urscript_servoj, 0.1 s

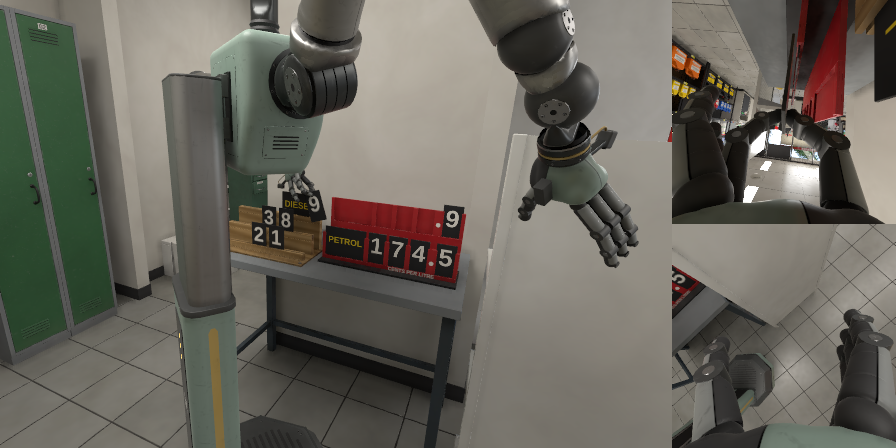R joints 16 141 -68 126 7 16 -158, 354 -562 383, 58 8 -81, 0 -100 -10, 126, tips 0 -75 145, 23 74 147, 0 74 147, -23 74 147. L joints 59 107 -94 120 -23 31 -40, 362 374 260, 36 -67 -65, 85 52 -7, 0, tips 0 9 144, 23 -78 145, 0 -6 145, -23 -85 143. Torso joints 892. Base. Camera -239 -831 529, 49 82 -28, 86 -50 4
servoj([0.2840, 2.4672, -1.1932, 2.2000, 0.1190, 0.2774, -2.7654]) # right
rq_move(0) # right
set_thumb([0.000, -0.075, 0.145]) # right
set_index([0.023, 0.074, 0.147]) # right
set_middle([0.000, 0.074, 0.147]) # right
set_ring([-0.023, 0.074, 0.147]) # right
servoj([1.0247, 1.8744, -1.6381, 2.0887, -0.3976, 0.5330, -0.7017]) # left
rq_move(255) # left
set_thumb([0.000, 0.009, 0.144]) # left
set_index([0.023, -0.078, 0.145]) # left
set_middle([0.000, -0.006, 0.145]) # left
set_ring([-0.023, -0.085, 0.143]) # left
set_torso([0.892])
set_base([0.000, 0.000, 0.0000])

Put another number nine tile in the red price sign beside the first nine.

servoj([1.0532, 1.7998, -1.5941, 2.1321, -0.3869, 0.4484, -0.5994]) # left
set_thumb([0.000, -0.011, 0.132]) # left
set_index([0.023, -0.078, 0.144]) # left
set_middle([0.000, 0.024, 0.125]) # left
set_base([0.000, 0.000, 0.0003])
